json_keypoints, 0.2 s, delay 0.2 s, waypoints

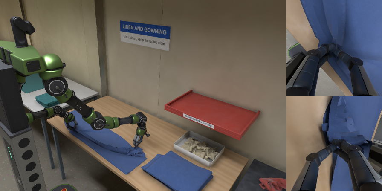R 564 -389 36, -47 0 -88, -88 -4 47, 0, tips 0 -2 144, 12 3 148, -12 0 145. L 357 180 35, 21 0 -98, 83 -52 18, 0, tips 0 6 146, 12 -5 148, -12 -5 147. Base. Camera -414 -1325 1107, 67 60 -43, 67 -74 1
{"right": {"points": [620.5, -389.0, 141.6, 573.0, -388.9, 30.9, 555.4, -389.8, 40.3], "thumb": [0.0, -1.9, 144.3], "index": [11.5, 3.1, 147.6], "middle": [-11.5, 0.1, 144.8]}, "left": {"points": [332.3, 179.6, 152.0, 365.8, 174.5, 36.5, 349.1, 185.0, 32.9], "thumb": [0.0, 5.6, 146.3], "index": [11.5, -5.1, 147.7], "middle": [-11.5, -5.2, 147.3]}, "base": [0.0, 0.0, 0.000]}

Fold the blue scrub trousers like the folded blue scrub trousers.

{"right": {"points": [616.7, -391.2, 154.0, 569.2, -391.1, 43.3, 551.6, -392.0, 52.7], "thumb": [0.0, 24.1, 126.5], "index": [11.5, -21.6, 133.3], "middle": [-11.5, -17.8, 134.3]}, "left": {"points": [333.4, 180.1, 151.9, 365.4, 175.3, 35.9, 348.7, 185.6, 32.5], "thumb": [0.0, -24.8, 126.6], "index": [11.5, 20.3, 133.1], "middle": [-11.5, 19.4, 133.6]}, "base": [0.1, 0.0, 0.000]}
